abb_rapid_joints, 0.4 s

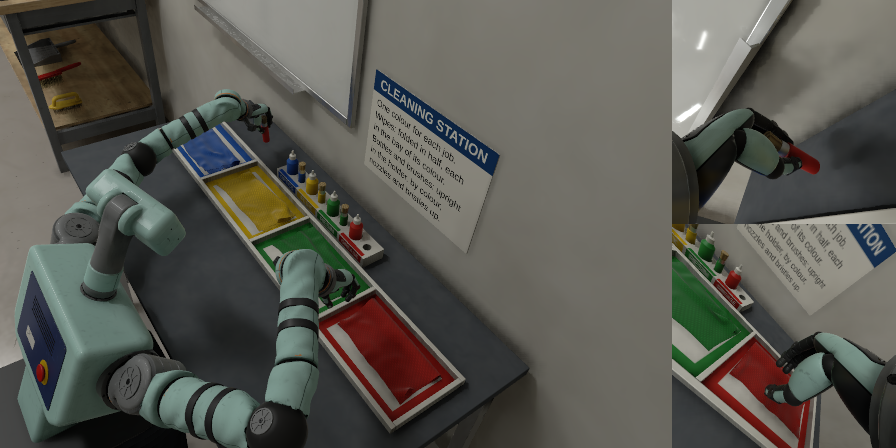R joints 157 95 -105 121 -119 86 -146, 568 -252 158, 7 0 -100, 100 -1 7, 27, tips 13 19 104, 18 59 105, 3 59 105. L joints 100 68 -46 52 73 -67 45, 819 471 101, 28 10 -95, -90 -31 -30, 16, tips 13 -24 104, 17 -52 105, 4 -51 105. Torso joints 43. Base. Camera 81 -805 1066, 47 56 -68, 80 -59 7
T_ROB_R: MoveAbsJ [157.2,95.2,-104.9,121.1,-118.5,85.9,-145.7], vmax, fine, tool0;
T_ROB_R: g_MoveTo 27.1;
T_ROB_R: Set_thumb [12.6,19.3,104.2];
T_ROB_R: Set_index [17.9,58.6,104.9];
T_ROB_R: Set_middle [3.4,59.2,105.0];
T_ROB_L: MoveAbsJ [100.0,68.3,-45.9,51.5,73.4,-67.2,45.0], vmax, fine, tool0;
T_ROB_L: g_MoveTo 15.7;
T_ROB_L: Set_thumb [13.3,-23.5,104.5];
T_ROB_L: Set_index [17.1,-52.1,105.0];
T_ROB_L: Set_middle [3.5,-51.4,104.9];
Set_torso [43.0];
Set_base [0.0,0.0,0.0];

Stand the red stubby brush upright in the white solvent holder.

T_ROB_R: MoveAbsJ [157.1,95.2,-104.9,121.0,-118.5,85.9,-145.7], vmax, fine, tool0;
T_ROB_R: g_MoveTo 27.0;
T_ROB_R: Set_index [18.0,58.7,104.8];
T_ROB_L: MoveAbsJ [96.0,76.0,-44.6,76.2,77.5,-78.5,61.0], vmax, fine, tool0;
T_ROB_L: g_MoveTo 0.9;
T_ROB_L: Set_thumb [14.8,-37.2,100.4];
T_ROB_L: Set_index [16.7,-43.8,102.2];
T_ROB_L: Set_middle [3.8,-48.6,104.4];
Set_base [-0.1,-0.2,0.0];
